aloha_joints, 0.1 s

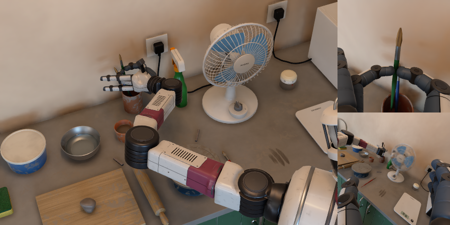R joints 146 76 65 144 -21 -13 27, 352 -64 411, 25 96 -7, 90 -21 37, 126, tips 0 -75 145, 23 74 147, 0 74 147, -23 74 147. L joints 96 88 74 87 3 71 12, 480 844 195, 29 95 -12, 96 -29 1, 3, tips 0 14 128, 23 -90 139, 0 -6 131, -23 -90 139. Torso joints 229. Camera -763 87 1469, 63 29 -72, 39 -92 -3
[1.671, 1.541, 1.299, 1.515, 0.059, 1.233, 0.214, 0.02, 0.000, 0.014, 0.128, 0.023, -0.090, 0.139, 0.000, -0.006, 0.131, -0.023, -0.090, 0.139, 2.543, 1.322, 1.136, 2.510, -0.370, -0.226, 0.478, 1.00, 0.000, -0.075, 0.145, 0.023, 0.074, 0.147, 0.000, 0.074, 0.147, -0.023, 0.074, 0.147, 0.229]

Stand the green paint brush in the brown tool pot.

[1.624, 1.511, 1.246, 1.484, 0.040, 1.225, 0.318, 0.00, 0.000, 0.010, 0.126, 0.023, -0.091, 0.139, 0.000, -0.002, 0.130, -0.023, -0.091, 0.139, 2.542, 1.321, 1.137, 2.510, -0.369, -0.226, 0.477, 1.00, 0.000, -0.075, 0.145, 0.023, 0.074, 0.147, 0.000, 0.074, 0.147, -0.023, 0.074, 0.147, 0.229]
